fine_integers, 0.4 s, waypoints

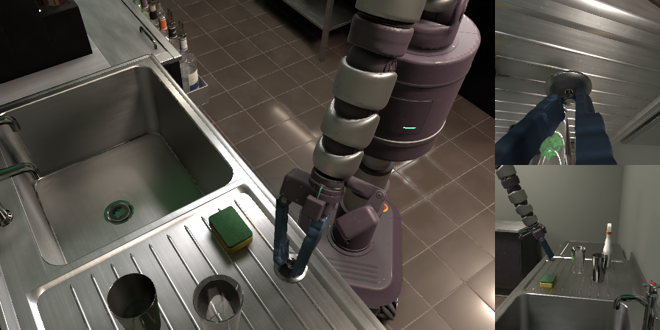R 620 -206 92, 44 -17 -88, 33 95 -2, 19. Camera 1048 -207 878, -64 -14 -76, -21 98 0
61965,-20558,9244,4345,26245,-1306,1922

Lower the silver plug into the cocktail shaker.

64004,-25221,17244,4982,26130,-1939,958
